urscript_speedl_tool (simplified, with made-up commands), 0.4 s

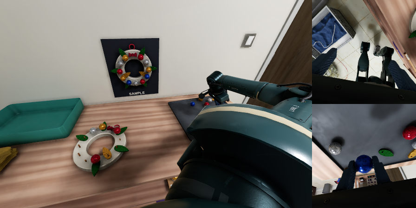R 388 402 552, 46 88 12, -24 -1 97, 35. L -387 160 -33, 0 100 0, 64 0 77, 110. Base. Head -50 35. Camera 506, 0 57 82, 100 0 0

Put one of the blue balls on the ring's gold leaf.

right: speedl(in_tool([0.215, -0.023, -0.114, -0.02, -0.01, -0.05]), a=5)
right: rq_move(193)
left: speedl(in_tool([0.000, 0.000, 0.000, 0.00, 0.00, 0.00]), a=5)
left: rq_move(0)
set_base([0.000, 0.000, 0.000])
set_head([0.00, 0.00])
